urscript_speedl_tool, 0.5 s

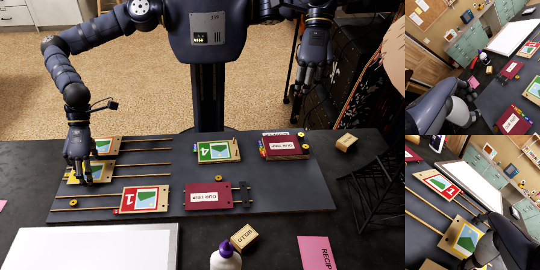R -358 698 624, 0 100 -2, 3 -2 -100, 96, tips 15 -9 124, 23 103 125, 6 103 125, -10 40 66, -21 39 59. L 231 443 657, 0 100 0, 23 0 97, 26, tips 15 -26 124, 24 -67 125, 7 -67 125, -10 -41 66, -21 -39 60. Base. Camera 1491, -2 68 74, 100 4 0

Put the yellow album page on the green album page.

speedl(in_tool([-0.001, -0.001, 0.017, 0.00, 0.00, 0.00]), a=5) # right
rq_move(21) # right
set_thumb([0.000, 0.017, 0.002]) # right
set_index([0.000, -0.013, 0.000]) # right
set_middle([0.000, -0.012, 0.000]) # right
set_ring([0.000, 0.000, 0.000]) # right
set_little([0.000, 0.000, 0.000]) # right
speedl(in_tool([0.000, 0.000, 0.000, 0.00, 0.00, 0.00]), a=5) # left
rq_move(187) # left
set_thumb([0.000, 0.000, 0.000]) # left
set_index([0.000, 0.000, 0.000]) # left
set_middle([0.000, 0.000, 0.000]) # left
set_ring([0.000, 0.000, 0.000]) # left
set_little([0.000, 0.000, 0.000]) # left
set_base([0.000, 0.000, 0.000])
